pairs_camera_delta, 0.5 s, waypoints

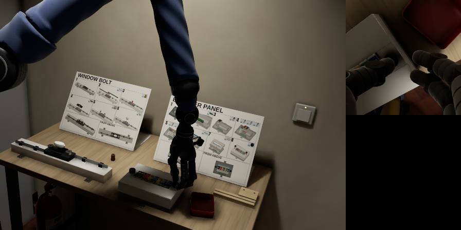R 23 235 1286, -9 91 41, 50 40 -77, 23, tips 0 -23 177, 15 22 178, -15 21 178. Base. Camera 829, 9 -91 -40

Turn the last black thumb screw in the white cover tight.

position x=+8 y=+1 z=+16 rotation rx=+5.2 ry=-48.4 rz=-21.8 grip=-1 thumb thumb_x=+0 thumb_y=+0 thumb_z=+0 index index_x=+0 index_y=+0 index_z=+0 middle middle_x=+0 middle_y=+0 middle_z=+0 | base forward=+0 left=+0 turn_left=+0.0
